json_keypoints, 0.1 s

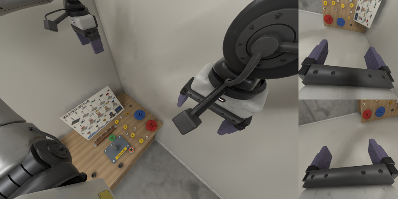R 379 27 742, 0 0 -100, 0 100 0, 94. L 369 512 730, -6 -2 -100, 0 100 -2, 94. Base. Camera 213 47 960, 41 37 -83, 67 -74 0
{"right": {"points": [378.8, 26.8, 862.5, 378.8, -30.1, 742.4, 378.8, 83.9, 742.5]}, "left": {"points": [375.7, 514.7, 849.9, 368.7, 569.1, 728.9, 368.8, 455.1, 731.3]}, "base": [0.0, 0.0, 0.000]}

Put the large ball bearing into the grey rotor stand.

{"left": {"points": [377.2, 528.4, 791.7, 361.2, 579.1, 669.9, 361.6, 465.2, 675.9]}, "base": [-0.1, 0.0, 0.000]}
